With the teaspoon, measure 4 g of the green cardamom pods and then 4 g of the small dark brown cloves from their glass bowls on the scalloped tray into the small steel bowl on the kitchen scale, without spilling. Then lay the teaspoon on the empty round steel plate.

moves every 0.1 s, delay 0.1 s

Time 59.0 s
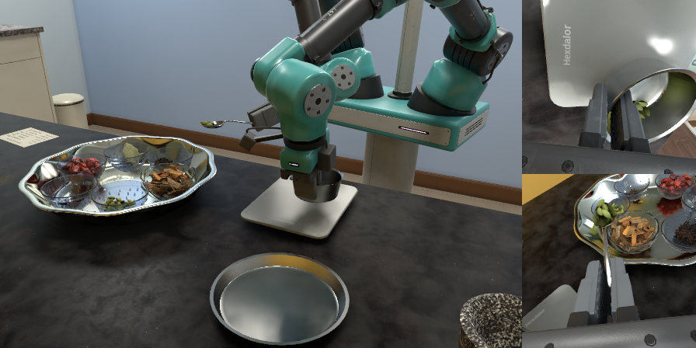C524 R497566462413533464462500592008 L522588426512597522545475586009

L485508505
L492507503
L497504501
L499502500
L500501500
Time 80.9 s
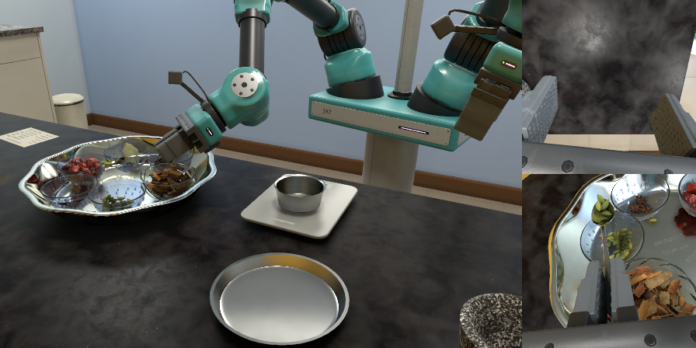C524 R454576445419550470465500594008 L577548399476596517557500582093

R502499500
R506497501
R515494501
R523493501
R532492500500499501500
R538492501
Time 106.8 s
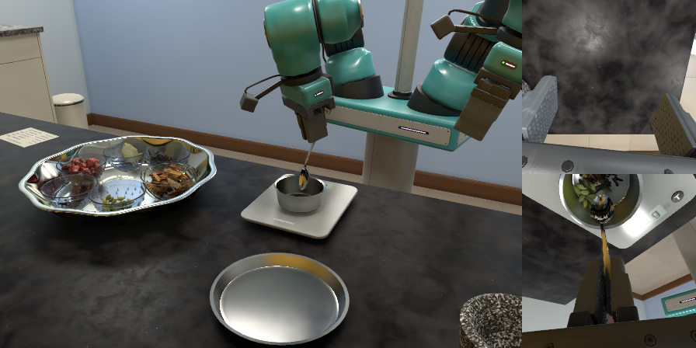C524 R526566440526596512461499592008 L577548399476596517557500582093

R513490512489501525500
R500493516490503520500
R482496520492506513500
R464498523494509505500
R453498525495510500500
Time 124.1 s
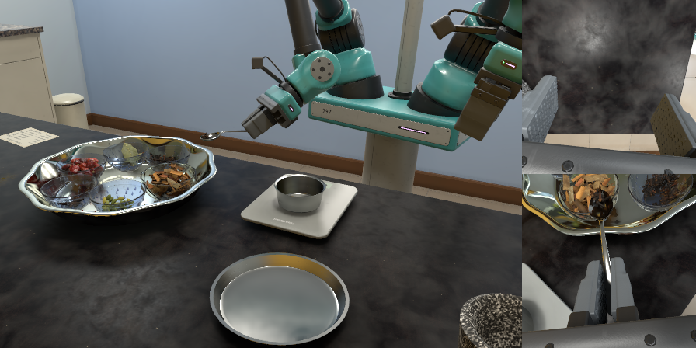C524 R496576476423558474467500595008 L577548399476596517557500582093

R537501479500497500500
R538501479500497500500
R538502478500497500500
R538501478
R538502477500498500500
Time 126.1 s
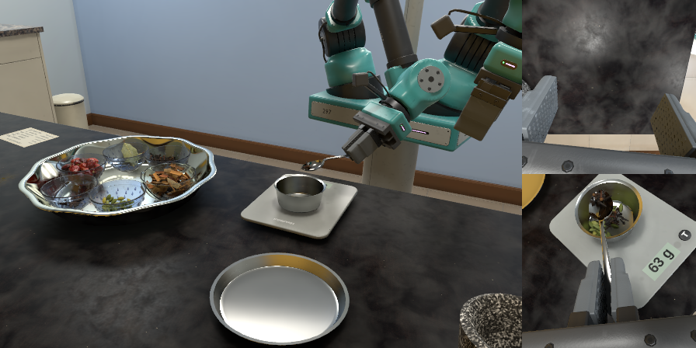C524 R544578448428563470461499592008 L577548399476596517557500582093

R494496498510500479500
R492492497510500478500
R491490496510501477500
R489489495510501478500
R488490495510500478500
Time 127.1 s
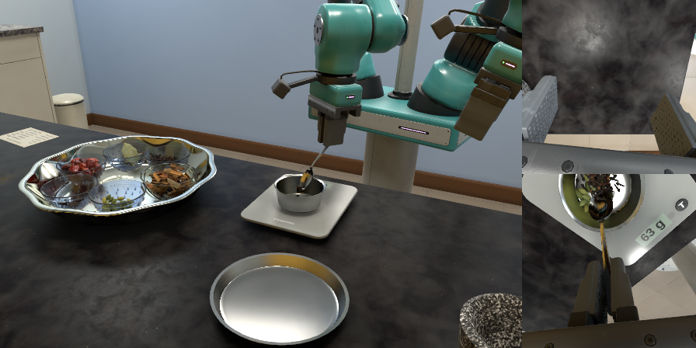C524 R532570443503600502461499592008 L577548399476596517557500582093

R486495494508499481500
R489497496506500486500
R493499497504500492500
R497500498502500496500
hold
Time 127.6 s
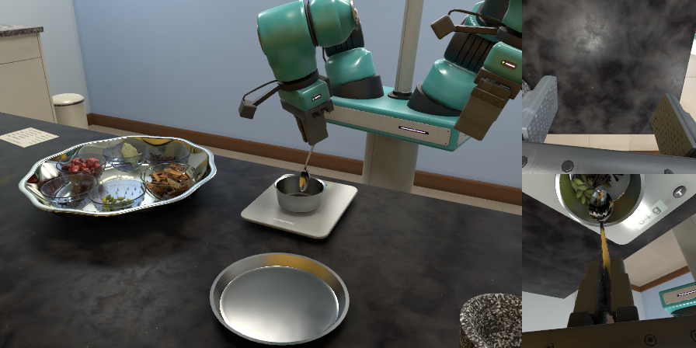C524 R526567440532594515460499592008 L577548399476596517557500582093

hold
hold
hold
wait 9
R501496502499498502500
R504491504497496505500
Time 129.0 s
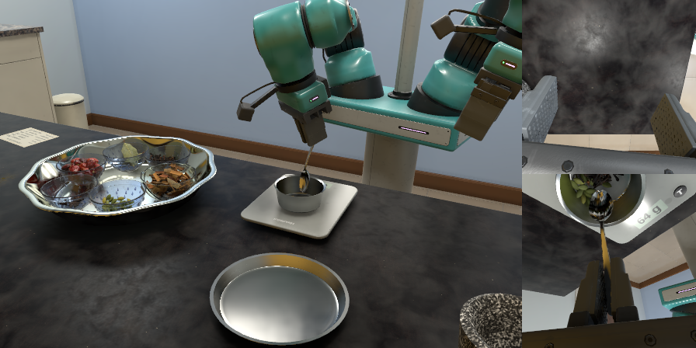C524 R526567440533593515460499592008 L577548399476596517557500582093

R508483508494490511500
R510478512491484514500 L500500501
R507476516490477513500 L497499504501501501500
R501479519491471510500 L491499507502501502491
R496483519492467506500 L481498515504502504500
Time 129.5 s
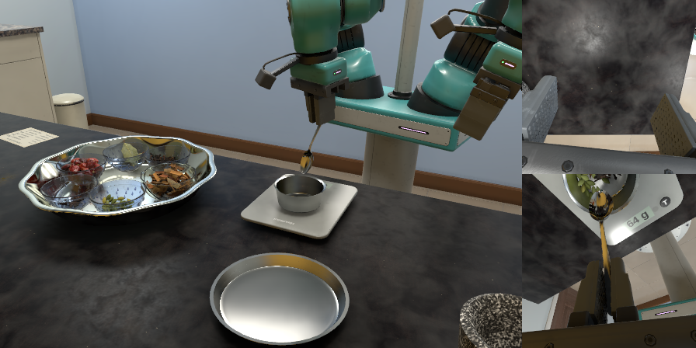C524 R529558445512599508439501579008 L576548400475595517558500581093

R492485519493465503500 L472496525507504507485
R488487518494465502500 L465495531509506509500
R487487516494465503500 L462495533509506510490
R485488513494464503500 L460495534510506510500
R485488511493465502500 L461494534510506510490
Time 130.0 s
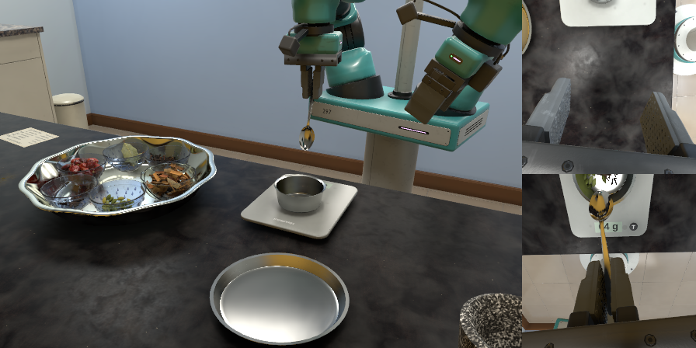C524 R525551455503600500405503532008 L563546411467590529563498577070

R484492511490469500500 L461494534510506511500
R484495512485472498500 L461494534510506511490
R484502513481477494500 L461494533509506510500
R485506513478482491500 L462494532509506510490
R486509511479485490500 L467496528508505509500
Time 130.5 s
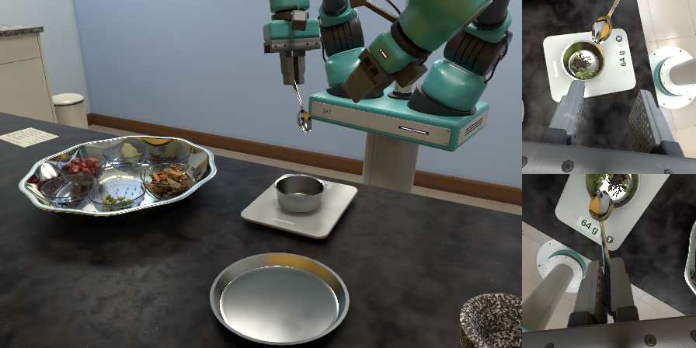C524 R517547461507598481404502474008 L542543430455575549572498569047

R488509508481487491500 L472497525507504507500
R489509506482488491500 L476498522506503506500
R489510504482488491500 L479502520505502505500
R490510502483488491500 L481507519503502503500
R493508500486490493500 L484511517502501502500
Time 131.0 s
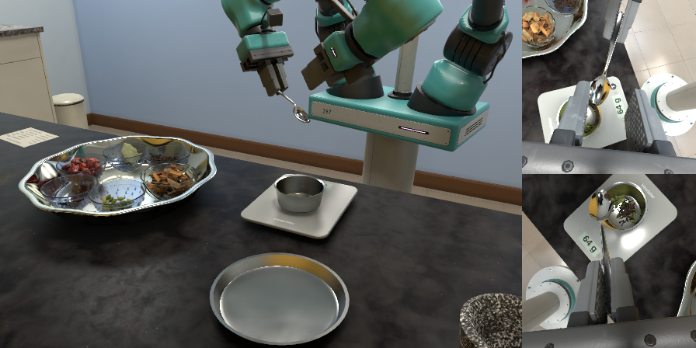C524 R510552466532581451414503449008 L526541444450561561577500563037

R496505500491493496500 L487511515
R499502500496497498500 L492509511
R500500500499499499500 L495506506
L499503502
L500501501
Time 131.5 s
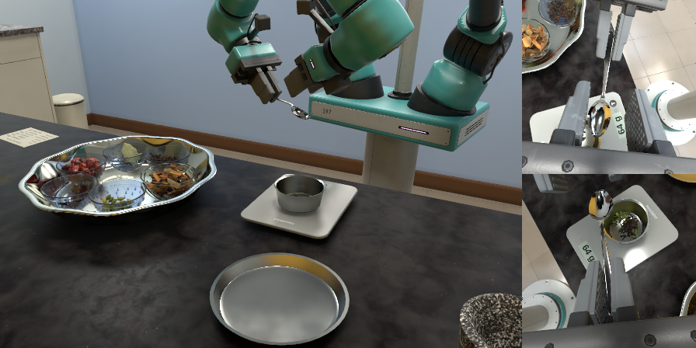C524 R508555466545568442421500439008 L519546452450559563578500562037

hold
hold
L499501501
L497503502
L494506504
L492508507500500500493
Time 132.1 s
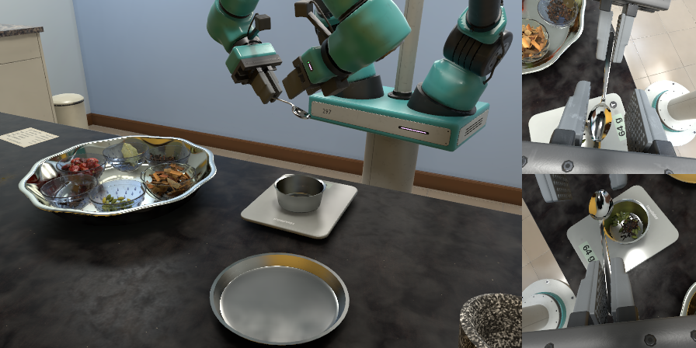C524 R508555466545569443421500438008 L518548453450559563578500562037

L491510509
L491510510500500500489
L492509509
L494507507
L496505504
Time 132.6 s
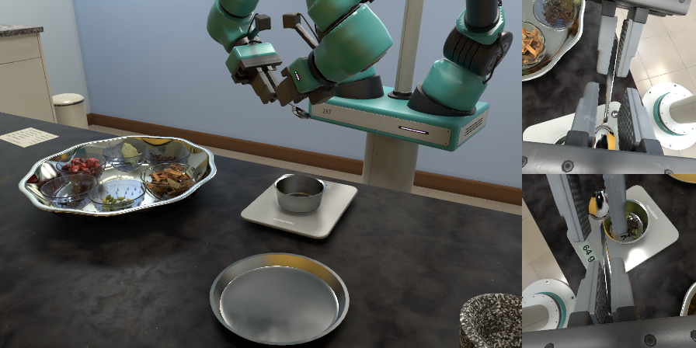C524 R508555466545569443421500438008 L513553458450559563578500562023

L498502503
hold
L500500500
L500500500500500500477
L500500500
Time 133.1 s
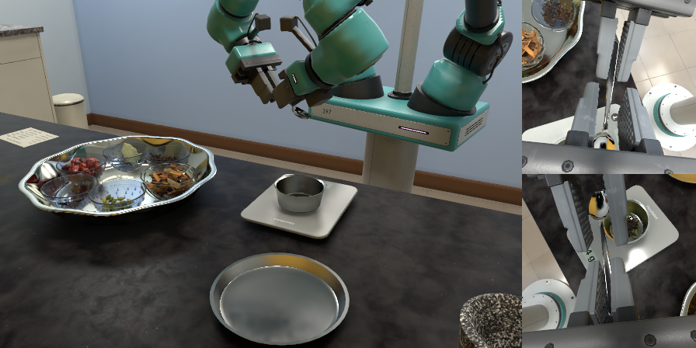C524 R508555466545569443421500438008 L512554459450559563578500562023

hold
hold
hold
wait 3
R500500500500500500528
hold
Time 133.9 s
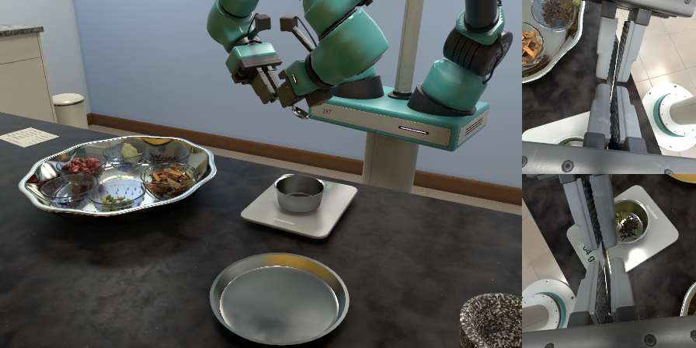C524 R508555466545569443421500438008 L512554459450559563578500562004

hold
hold
hold
hold
R499499502
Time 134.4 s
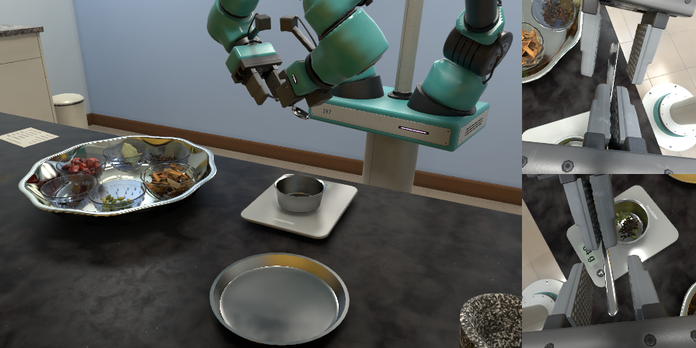C524 R508555466545569443421500438036 L512554459450559563578500562004

R497496504
R492489510 L501500498
R486482518501501501500 L504499495
R481480527503504502510 L507499488500498499500
R478483534506508503500 L509500477500495498500
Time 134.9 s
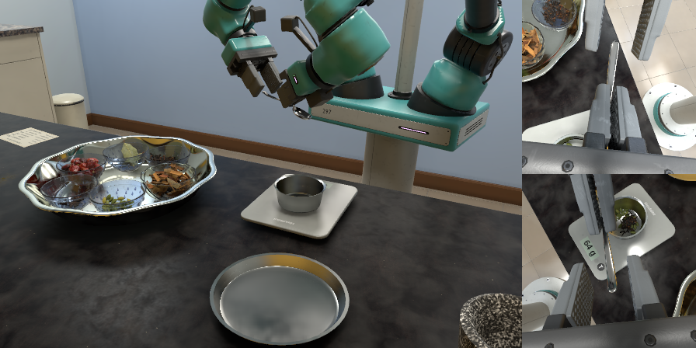C524 R505551469545569443421500439036 L513554458450559563578500562004

R477486539509511504515 L507504468499489497500
R477488542511513505500 L501510461497482496500
R476490544511514506513 L496514455497476494500
R476491544512514506500 L494516453497473493500
R477490543512513505513 L495517452496472493500
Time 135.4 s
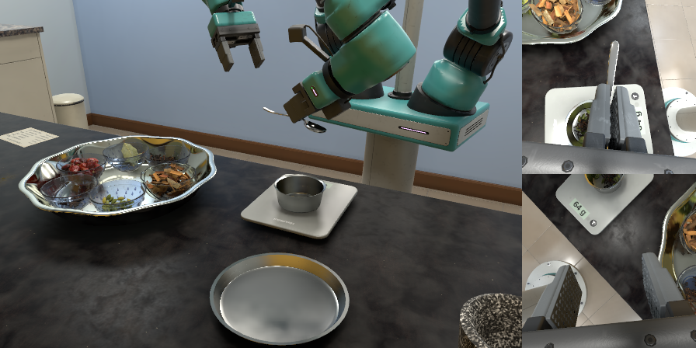C524 R492543492527581447410502456066 L515557440439564548560497580004

R478491540511513505500 L496517451496471493500
R482493532508511504503 L497517451496472493500
R489495521505507503500 L498518450496473493500
R494498511504503502500 L497521448497475495500
R498500504502501501500 L494525449498477497500
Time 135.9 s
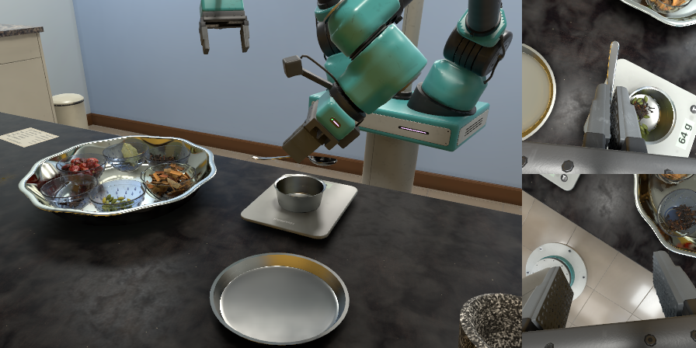C524 R482538511511590458403500476080 L513566413434574510512498599004

L491528450499480499500
L489529451499483500500
L489530451499484501500
L490531452499484502500
L491531459499487502500
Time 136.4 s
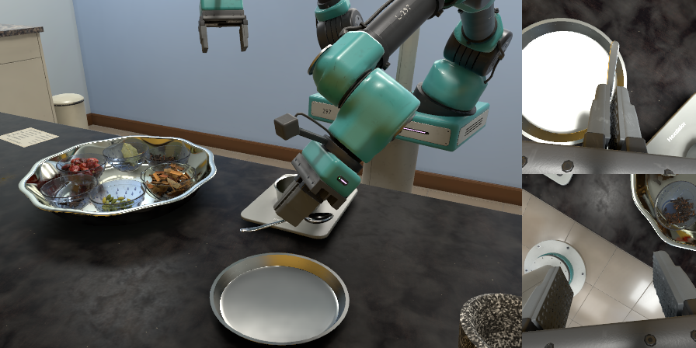C524 R482538512510591459403500477080 L509581386436576485477500597004

L493530471499490501500
L496528483499494500500
L498524493
L499519498500499500500
L500513500
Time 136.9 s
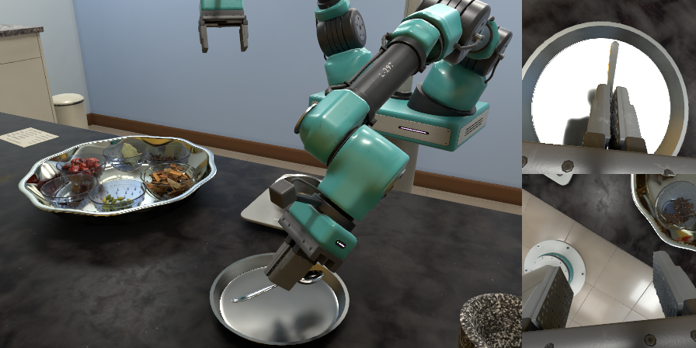C524 R482538512510591459403500477080 L506596372438574475462500593004

L500509501
L500506501
L500503500
hold
hold
L500501500
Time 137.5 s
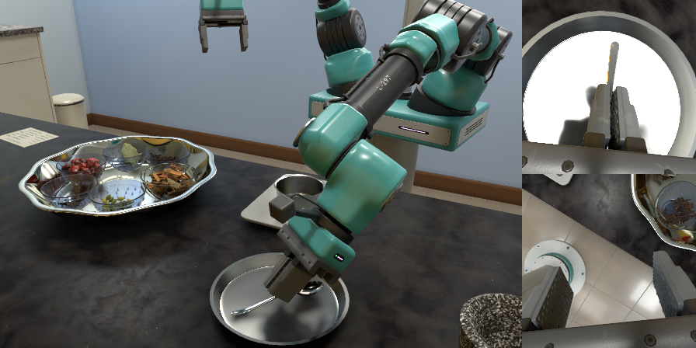C524 R482538512510591459403500477080 L506600372438574474462500592004

L500500500500500500526
L500499500
hold
hold
hold
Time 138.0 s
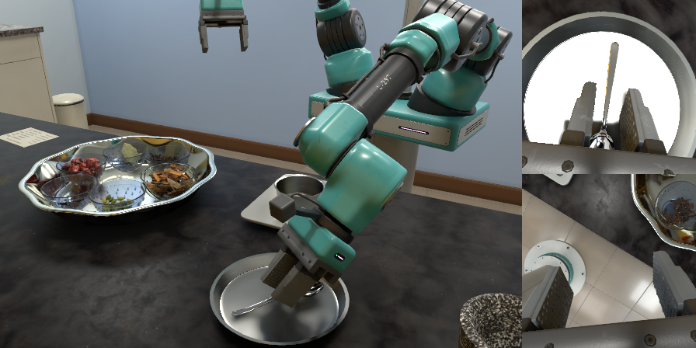C524 R482538512510591459403500477080 L506599372438574474462500592030

hold
hold
L500497500
L501493501
L502486501
L503479501500500500504
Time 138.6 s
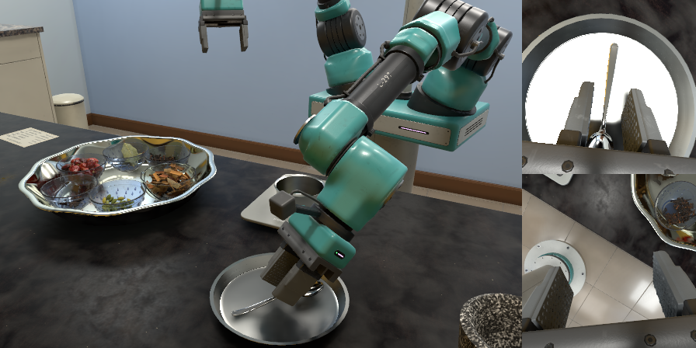C524 R482538512510591459403500477080 L506598372438574474462500592030

L508472503
L514469506500500500516
L521468508
L527468511500500500522
L531468513
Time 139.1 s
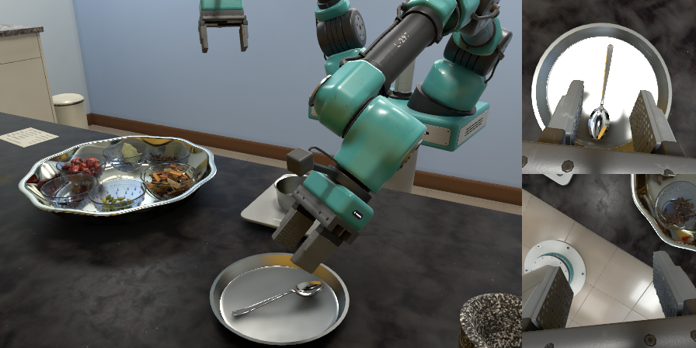C524 R482538512510591459403500477080 L512583374438574474462500592050

L533468514501501500521
L531471512
L527474511
L518483508
L510491504
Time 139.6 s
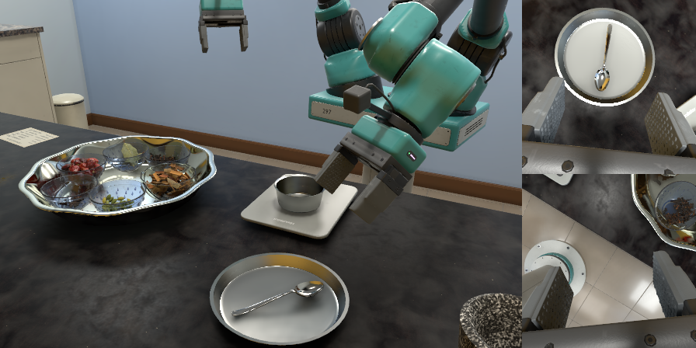C524 R482538512510591459403500477080 L527568381438574475462500593080

L504497501
hold
hold
L500500500
hold
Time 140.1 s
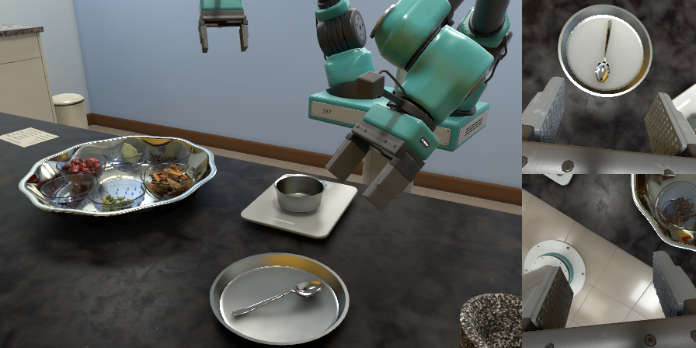C524 R482538512510591459403500477080 L531565382438574475462500593080

hold
hold
hold
hold
hold
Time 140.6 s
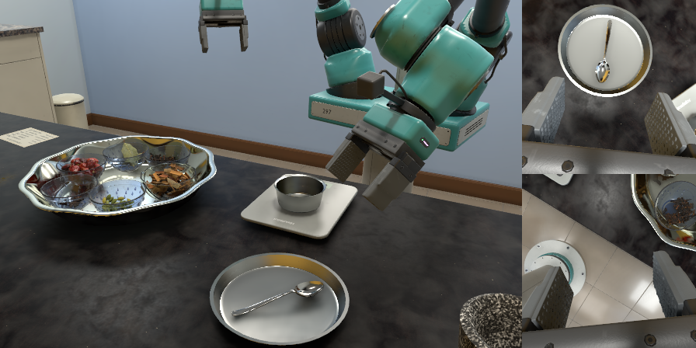C524 R482538512510591459403500477080 L531565382438574475462500593080

done
